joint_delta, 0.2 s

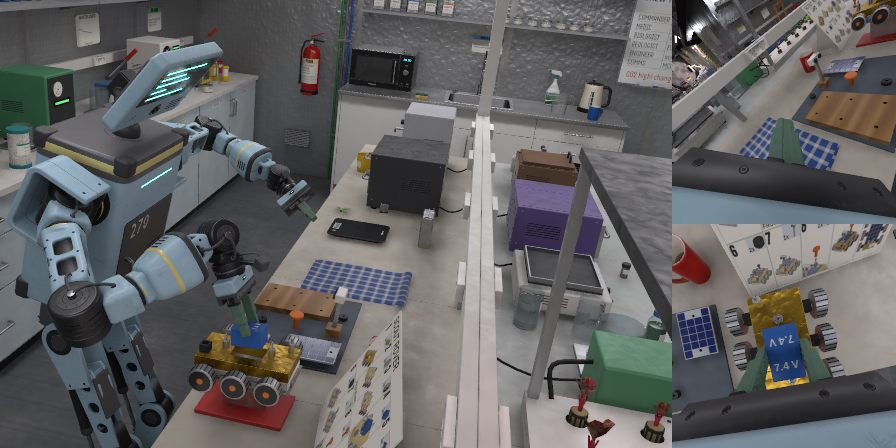R joints 74 55 -52 120 61 -100 52, 474 -298 210, 39 -8 -92, -2 -100 8, 43. L joints 104 96 -111 115 164 -18 49, 447 386 211, 73 -61 -31, -63 -43 -64, 0. Torso joints 500. Base. Camera 846 -1487 953, -16 92 -37, 98 20 9

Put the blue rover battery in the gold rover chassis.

R486505498505491517498489 L500500500500501500499501 B500500500
